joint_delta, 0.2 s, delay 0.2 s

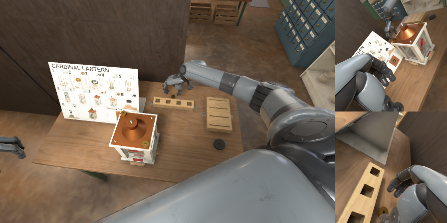R joints 34 47 -46 69 85 -42 -40, 625 -274 909, -1 0 -100, 67 75 0, 47, tips 17 15 123, 26 79 124, 6 79 125, -13 40 67. L joints 94 124 -122 120 -47 46 104, 386 329 1168, 0 1 -100, -50 87 1, 45, tips 17 -16 123, 26 -77 125, 6 -77 125, -13 -40 66. Torso joints 853. Base. Head -23 57. Camera 115 -28 1594, 50 -21 -84, -39 -92 0

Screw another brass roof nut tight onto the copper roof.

R513468506431520500444501t500500500i500500500m500500500r500500500 L500499500500501500500500t500500500i501500500m500500500r500500500 B500500500
